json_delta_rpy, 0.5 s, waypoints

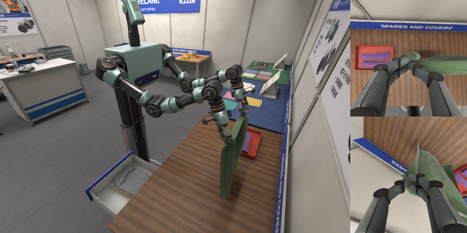R 719 -141 1246, 41 0 -91, -59 77 -26, 0, tips 0 -6 146, 12 6 147, -12 5 147. L 721 134 1246, 41 0 -91, 0 -100 0, 0, tips 0 6 146, 12 -6 146, -12 -8 148. Base. Camera 830 -706 1716, -48 69 -55, 83 56 -2

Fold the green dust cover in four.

{"right": {"position": {"x": -0.3, "y": -0.1, "z": 0.3}, "rotation": {"roll": 0.0, "pitch": 0.0, "yaw": -0.1}, "thumb": {"thumb_x": 0.0, "thumb_y": 27.2, "thumb_z": -17.2}, "index": {"index_x": 0.0, "index_y": -20.3, "index_z": -10.9}, "middle": {"middle_x": 0.0, "middle_y": -20.5, "middle_z": -11.1}}, "left": {"position": {"x": -0.3, "y": 0.3, "z": 0.2}, "thumb": {"thumb_x": 0.0, "thumb_y": -29.0, "thumb_z": -17.6}, "index": {"index_x": 0.0, "index_y": 19.0, "index_z": -10.0}, "middle": {"middle_x": 0.0, "middle_y": 23.1, "middle_z": -12.0}}}
